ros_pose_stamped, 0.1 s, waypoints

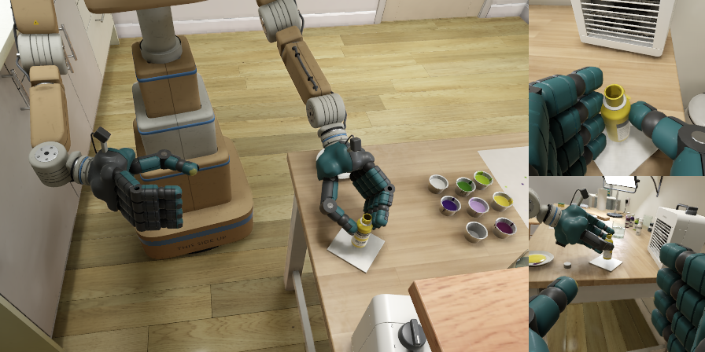R 625 -36 170, 43 90 -8, 90 -42 13, 89, tips 0 -59 181, 43 56 183, 14 56 183, -14 56 183, -43 56 183. L 760 330 87, 90 1 -44, 0 -100 -3, 25, tips 0 26 179, 43 -25 184, 14 -25 184, -14 -25 184, -43 -25 184. Camera 1164 -28 818, -61 20 -76, 29 96 2
right_pose: {position: {x: 0.6248, y: -0.0357, z: 0.1700}, orientation: {x: -0.593, y: -0.433, z: -0.597, w: 0.323}}
right_gripper: {position: 0.0890}
right_thumb: {thumb_x: 0.0000, thumb_y: -0.0588, thumb_z: 0.1806}
right_index: {index_x: 0.0427, index_y: 0.0560, index_z: 0.1834}
right_middle: {middle_x: 0.0142, middle_y: 0.0560, middle_z: 0.1834}
right_ring: {ring_x: -0.0142, ring_y: 0.0560, ring_z: 0.1834}
right_little: {little_x: -0.0427, little_y: 0.0560, little_z: 0.1834}
left_pose: {position: {x: 0.7595, y: 0.3300, z: 0.0872}, orientation: {x: -0.848, y: 0.007, z: -0.530, w: 0.010}}
left_gripper: {position: 0.0252}
left_thumb: {thumb_x: 0.0000, thumb_y: 0.0259, thumb_z: 0.1788}
left_index: {index_x: 0.0427, index_y: -0.0251, index_z: 0.1836}
left_middle: {middle_x: 0.0142, middle_y: -0.0252, middle_z: 0.1836}
left_ring: {ring_x: -0.0142, ring_y: -0.0251, ring_z: 0.1836}
left_little: {little_x: -0.0427, little_y: -0.0251, little_z: 0.1836}

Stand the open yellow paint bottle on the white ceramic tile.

right_pose: {position: {x: 0.6242, y: -0.0357, z: 0.1701}, orientation: {x: -0.592, y: -0.433, z: -0.597, w: 0.324}}
right_gripper: {position: 0.0900}
right_thumb: {thumb_x: 0.0000, thumb_y: -0.0596, thumb_z: 0.1798}
right_index: {index_x: 0.0427, index_y: 0.0564, index_z: 0.1834}
right_middle: {middle_x: 0.0142, middle_y: 0.0564, middle_z: 0.1834}
right_ring: {ring_x: -0.0142, ring_y: 0.0564, ring_z: 0.1834}
right_little: {little_x: -0.0427, little_y: 0.0564, little_z: 0.1834}
left_pose: {position: {x: 0.7599, y: 0.3306, z: 0.0778}, orientation: {x: -0.848, y: 0.009, z: -0.530, w: 0.012}}
left_gripper: {position: 0.0107}
left_thumb: {thumb_x: 0.0000, thumb_y: 0.0094, thumb_z: 0.1735}
left_index: {index_x: 0.0427, index_y: -0.0169, index_z: 0.1813}
left_middle: {middle_x: 0.0142, middle_y: -0.0170, middle_z: 0.1814}
left_ring: {ring_x: -0.0142, ring_y: -0.0169, ring_z: 0.1813}
left_little: {little_x: -0.0427, little_y: -0.0168, little_z: 0.1813}
